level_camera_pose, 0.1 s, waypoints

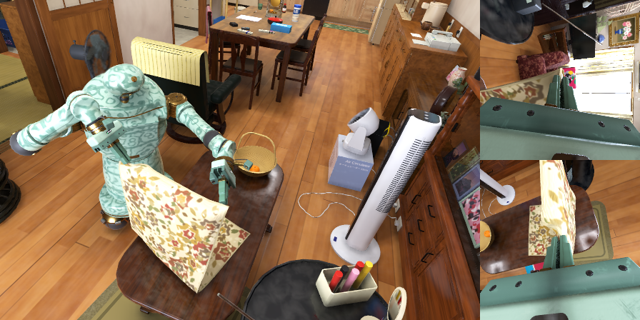R -330 630 758, 54 83 -17, -40 7 -91, 3. L 5 660 628, 4 22 -98, -39 -89 -22, 3. Camera 1598, 5 62 78, 100 -9 0
R418657440554583483460507409003 L501665407504522402461411478003

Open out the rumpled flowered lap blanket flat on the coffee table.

R423647447555582483460508409000 L506655414502521402467408479000
